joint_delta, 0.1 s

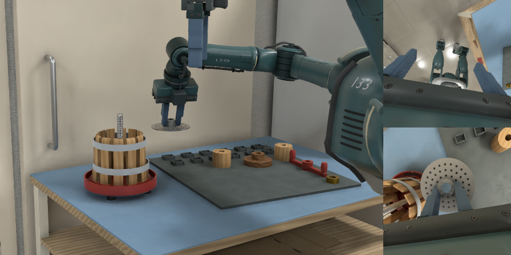R joints 97 64 -91 88 -109 97 88, 512 -464 178, 14 -35 -93, -91 -41 2, 27. L joints 151 25 -119 86 -38 98 -130, 398 125 414, 0 0 -100, 0 -100 0, 110. Torso joints 395. Base. Camera 326 1071 508, 8 -97 -22, -100 -9 2

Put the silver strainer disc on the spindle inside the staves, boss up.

R533432522434507532454473 B500500500
